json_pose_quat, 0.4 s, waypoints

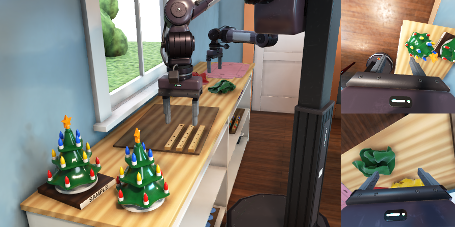R 581 -310 165, 0 0 -100, 0 100 0, 110. L 34 712 290, 0 0 -100, 92 40 0, 66. Base. Camera -494 1368 626, 61 -71 -35, -77 -64 -4
{"right": {"position": [0.581, -0.310, 0.165], "rotation": [0.001, 0.000, -1.000, 0.001], "gripper": 0.110}, "left": {"position": [0.034, 0.712, 0.290], "rotation": [0.001, 0.548, 0.836, 0.002], "gripper": 0.066}, "base": [0.000, 0.000, 0.000]}

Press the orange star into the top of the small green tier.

{"done": true}
